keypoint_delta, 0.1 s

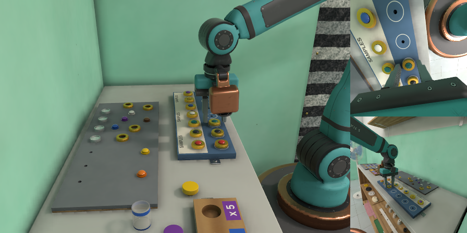R 105 375 805, 0 100 0, 100 0 3, 41. Camera 414, -1 42 91, 100 2 0

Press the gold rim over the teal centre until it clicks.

R499493499
